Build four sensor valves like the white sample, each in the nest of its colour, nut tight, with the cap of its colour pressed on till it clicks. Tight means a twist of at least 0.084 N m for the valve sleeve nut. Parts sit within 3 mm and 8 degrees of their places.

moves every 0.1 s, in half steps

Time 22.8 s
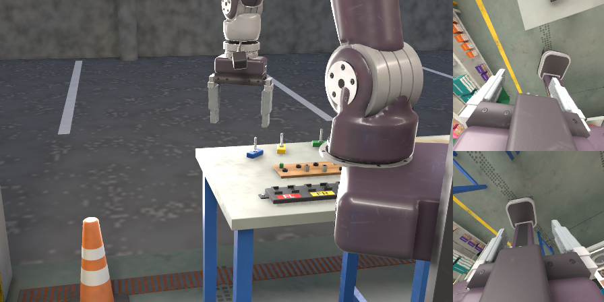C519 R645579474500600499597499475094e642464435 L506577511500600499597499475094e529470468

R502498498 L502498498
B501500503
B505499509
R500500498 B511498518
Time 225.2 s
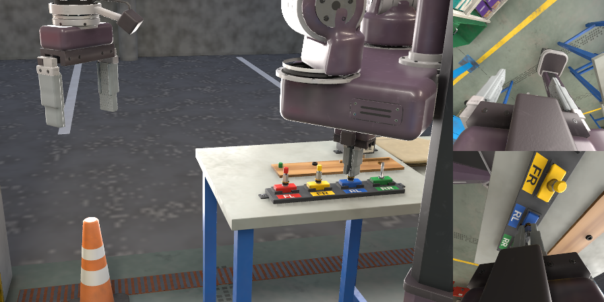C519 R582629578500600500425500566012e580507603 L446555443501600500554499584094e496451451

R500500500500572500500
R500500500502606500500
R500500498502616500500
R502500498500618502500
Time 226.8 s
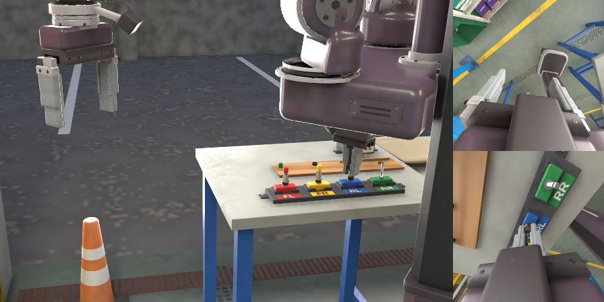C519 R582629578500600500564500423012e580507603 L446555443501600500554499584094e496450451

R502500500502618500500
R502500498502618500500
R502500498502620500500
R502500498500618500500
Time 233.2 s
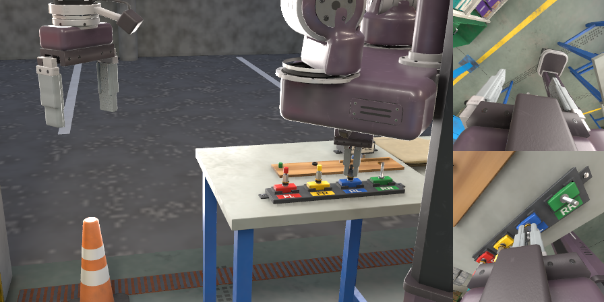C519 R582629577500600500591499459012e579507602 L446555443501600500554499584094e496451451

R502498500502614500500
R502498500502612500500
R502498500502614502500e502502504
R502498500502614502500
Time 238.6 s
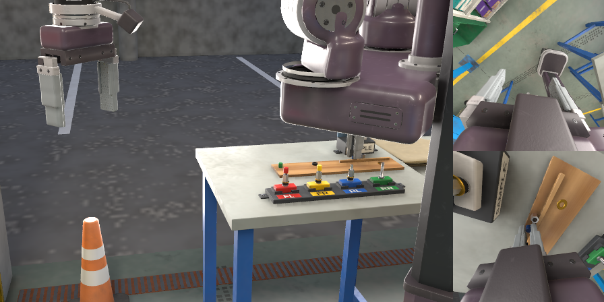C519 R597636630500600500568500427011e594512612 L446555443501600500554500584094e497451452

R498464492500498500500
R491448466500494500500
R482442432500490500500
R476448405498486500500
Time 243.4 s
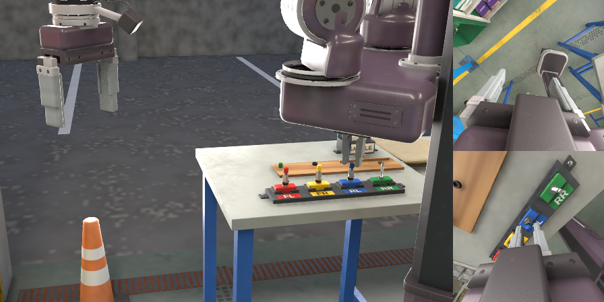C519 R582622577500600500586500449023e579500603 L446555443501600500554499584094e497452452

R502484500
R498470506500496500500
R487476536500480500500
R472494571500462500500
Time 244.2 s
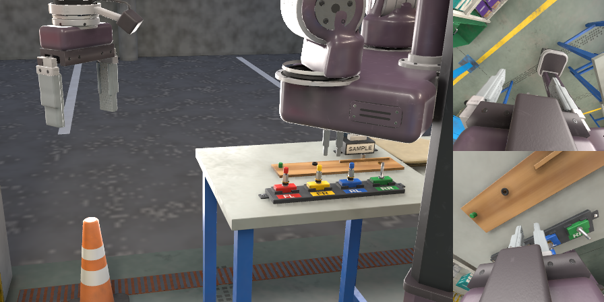C519 R572625602500600500600500491023e571498606 L446555443501600500554499584094e497452452

R468532585500454502500
R474524567502464502500
R485516544502476500500
R491508526502486500500
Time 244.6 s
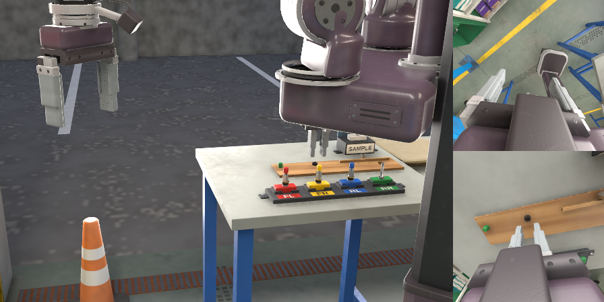C519 R567631617500600499598500519023e568504609 L446555443501600500554499584094e497452452

R496502512
hold
R502500498500500500500
hold
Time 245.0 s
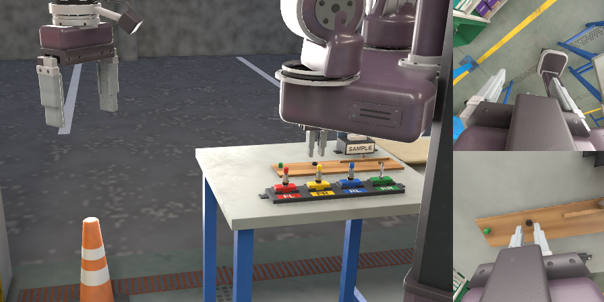C519 R566632619500600500598500522023e567505609 L446555443501600500554499584094e497452452

hold
R502514500e498514514 Le500502500
R502528500500498502500e500528516
R502532502e500530514
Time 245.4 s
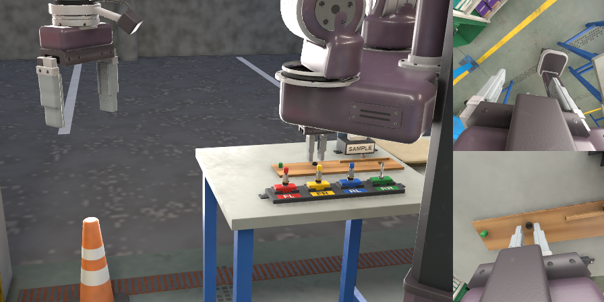C519 R566636619500600500597500522023e567508611 L446555443501600500554500584094e497452452

R502526502
R502514500
hold
hold
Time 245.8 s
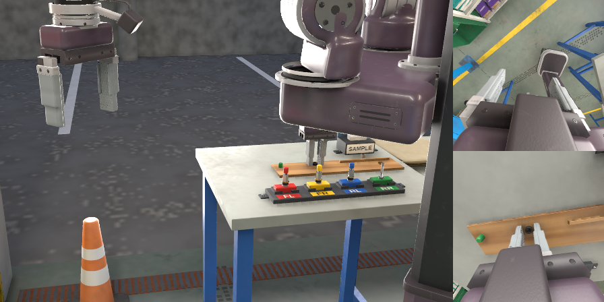C519 R566639619500600500597500522023e567512612 L446555443501600500554500584094e497452452

R502498500502498500500
hold
R500498498500500500500
hold
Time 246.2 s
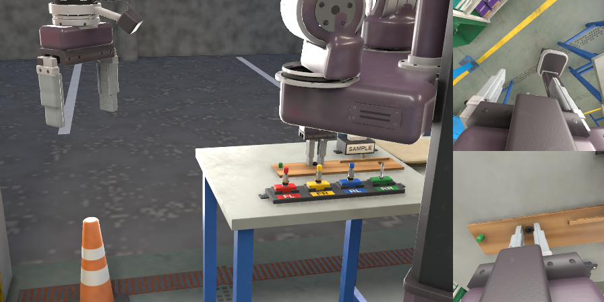C519 R566639619500600500597500523023e567512612 L446555443501600500554500584094e497452452

R502498498500500500497
R502498500500500500496
R502498500500500500497
hold
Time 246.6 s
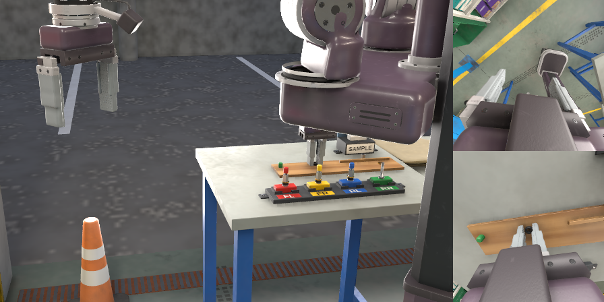C519 R566639619500600500597500523017e567512612 L446555443501600500554500584094e497452452

R502498498500500500497
hold
R502498498500500500497
hold
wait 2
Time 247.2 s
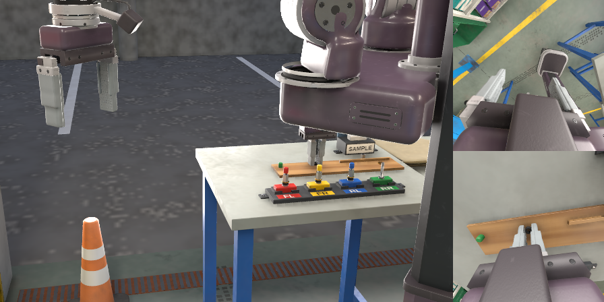C519 R566639619500600500597500523014e567512612 L446555443501600500554500584094e497452452

R500482498
R504464496
R521444479
R545434457
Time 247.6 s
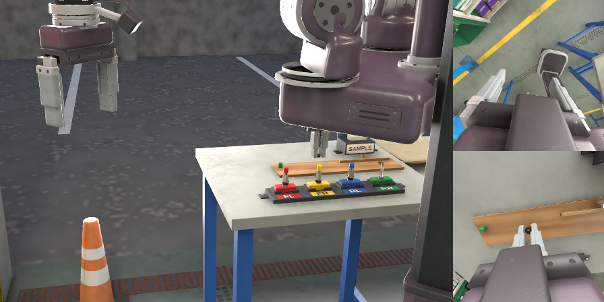C519 R569630617500600500597500523014e569505611 L446555443501600500554500584094e497452452

R566442436500502500500
R582456420
R588464414
R588466416500502498500
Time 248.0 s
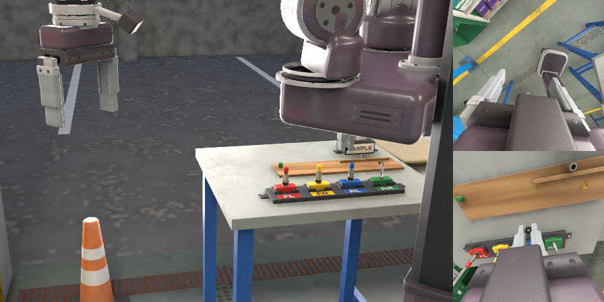C519 R585620600499600501597501522014e583494607 L446555443501600500554499584094e497452452

R586468418
R582468420
R570474430498502498500
R553484447
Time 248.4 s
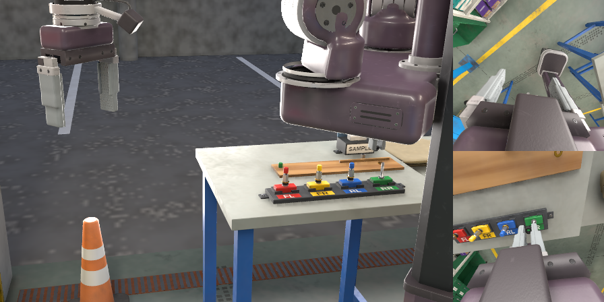C519 R601614585499600501598501521014e604489601 L446555443501600500554499584094e497452452

R531500467
R514512486
R504512496
hold
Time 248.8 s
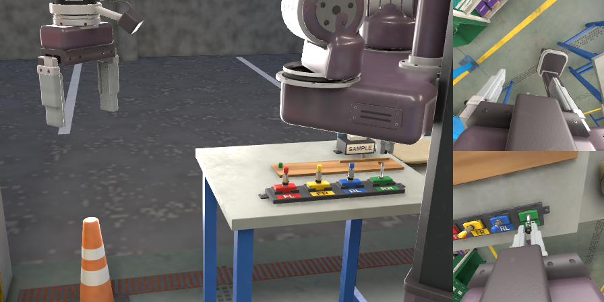C519 R603616582499600500598501521014e610491599 L446555443501600500554499584094e497452452

R500500500500500498500
hold
hold
R502514498
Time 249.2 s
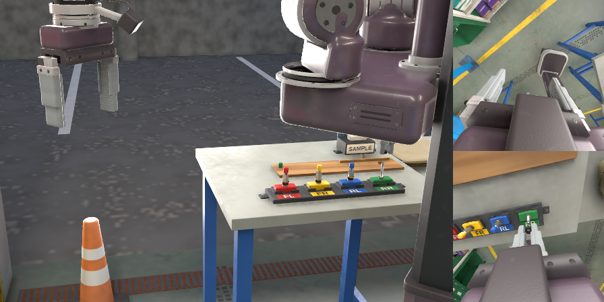C519 R603616582500600500598500521014e610491599 L446555443501600500554499584094e497452452

R502528498498500500500
R500528498
R500522498
R500520498
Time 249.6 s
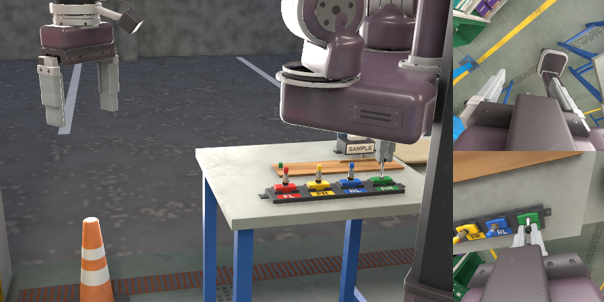C519 R604622582500600499598500521014e610497601 L446555443501600500554500584094e497452452

R500522498
R500532500
R500542500
R500538500
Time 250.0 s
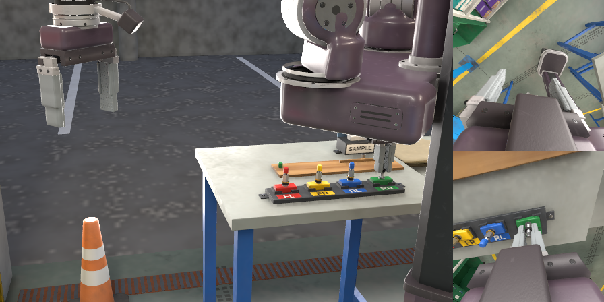C519 R603630582500600499598500521015e611505602 L446555443501600500554499584094e497452452

R500528500
R500514498
hold
hold
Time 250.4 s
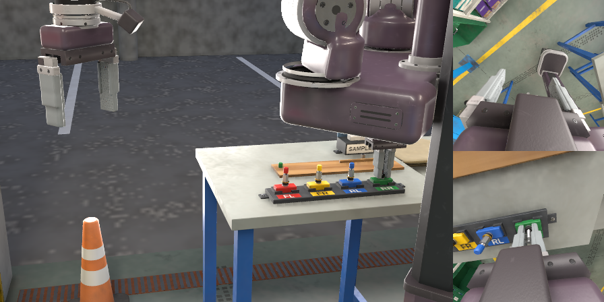C519 R603633582500600499598500521015e611509602 L446555443501600500554500584094e497452452

R500500498500500500496
R502500500500500500510
R502498500500500500509
hold
